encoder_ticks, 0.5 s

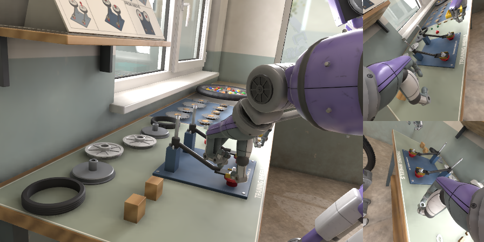R joints -9 62 -19 123 48 -32 -16, 257 -213 37, 0 1 -100, 63 77 0, 4, tips 15 32 124, 16 58 125, 6 44 67, -10 40 59. L joints -11 65 -6 130 52 -39 -8, 296 230 102, 1 -1 -100, -71 71 -1, 19, tips 16 -23 107, 17 -71 107, 6 -43 74, -10 -40 66. Torso joints 471. Base. Camera 231 756 349, 29 -92 -27, -94 -33 10
1951,2749,1830,3452,2597,1684,1860,4,15,32,124,16,58,125,6,44,67,-10,40,59,1923,2790,1983,3532,2641,1600,1954,19,16,-23,107,17,-71,107,6,-43,74,-10,-40,66,471,0,0,2048

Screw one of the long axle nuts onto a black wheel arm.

1959,2746,1843,3485,2608,1641,1848,0,18,49,119,19,43,119,7,45,63,-11,42,56,1924,2789,1981,3531,2641,1600,1953,19,16,-23,107,17,-70,108,6,-43,74,-10,-40,66,472,0,0,2048
